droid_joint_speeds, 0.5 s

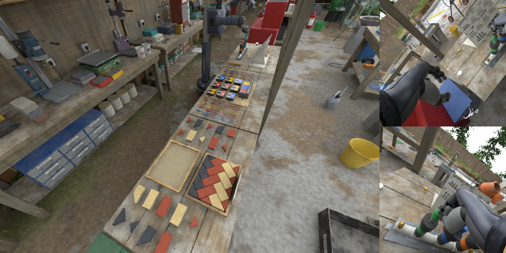R joints 94 -2 -102 115 40 -102 123, 434 106 227, 29 8 -95, 96 -7 28, 0, tips 21 44 80, 17 49 125, 6 43 75, -10 40 67, -22 38 60. L joints 82 102 -48 107 110 -86 -10, 369 479 427, 0 0 -100, -94 35 0, 34, tips 15 -22 124, 24 -71 125, 6 -71 125, -10 -40 66, -21 -39 59. Torso joints 732. Base. Camera 863 -2421 959, -34 60 -72, 89 45 -5

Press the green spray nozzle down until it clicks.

[-0.06, 0.00, 0.01, 0.01, -0.05, -0.04, -0.01, 1.00, 0.000, 0.000, 0.000, 0.000, 0.000, 0.000, 0.000, 0.000, 0.000, 0.000, 0.000, 0.000, 0.000, 0.000, 0.000, 0.00, 0.00, -0.01, 0.00, 0.00, 0.01, 0.00, 0.65, 0.000, 0.000, 0.000, 0.000, 0.000, 0.000, 0.000, 0.000, 0.000, 0.000, 0.000, 0.000, 0.000, 0.000, 0.000, 0.003, 0.000, 0.000, 0.000]
